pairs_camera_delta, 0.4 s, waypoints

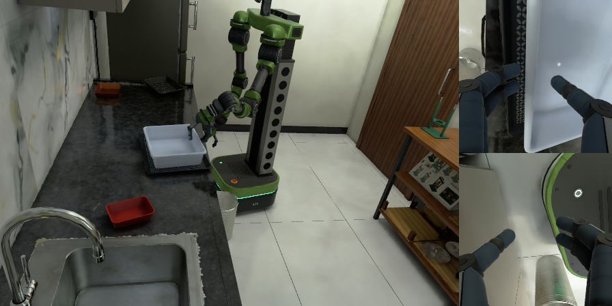R -158 -62 2641, -11 86 50, 98 2 18, 50, tips 0 -34 145, 12 33 147, -12 33 146. L -158 -69 1641, -40 84 38, -86 -21 -46, 37, tips 0 28 146, 12 -27 147, -12 -27 147. Base. Camera 1709, 11 -86 -50

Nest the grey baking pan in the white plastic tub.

R: position x=+0 y=+0 z=+0 rotation rx=-0.1 ry=+0.0 rz=+0.0 grip=+1 thumb thumb_x=+0 thumb_y=+0 thumb_z=+0 index index_x=+0 index_y=+0 index_z=+0 middle middle_x=+0 middle_y=+0 middle_z=+0 | L: position x=+2 y=-37 z=-20 rotation rx=+0.3 ry=+0.4 rz=-0.6 grip=-2 thumb thumb_x=+0 thumb_y=-2 thumb_z=+0 index index_x=+0 index_y=+2 index_z=+0 middle middle_x=+0 middle_y=+2 middle_z=+0 | base forward=+0 left=+0 turn_left=+0.0
